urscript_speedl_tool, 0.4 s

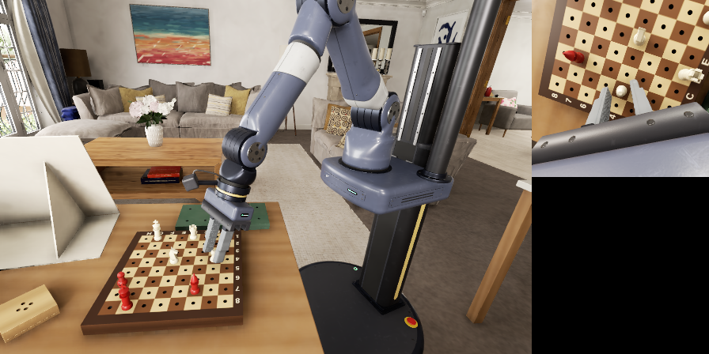R -95 355 442, -26 94 -22, -65 0 76, 32. Base. Camera 1182, 1 39 92, 100 -4 0

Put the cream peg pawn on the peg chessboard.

speedl(in_tool([0.004, 0.002, -0.009, 0.00, 0.00, 0.00]), a=5)
rq_move(173)
set_base([0.000, 0.000, 0.000])
